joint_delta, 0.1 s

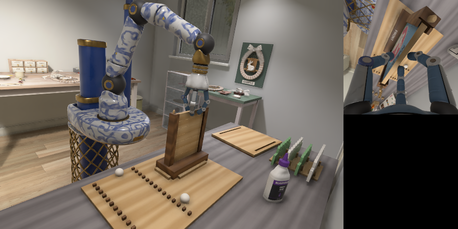R joints -33 15 -20 101 4 66 11, 469 110 1056, 0 -2 -100, 100 0 0, 34, tips 0 -26 146, 22 13 146, -21 13 146. Torso joints 530. Base. Camera 908 -501 1277, -64 71 -31, 71 69 11

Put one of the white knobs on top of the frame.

R504476497482491541498507t500497500i504501500m496502500 B500500500
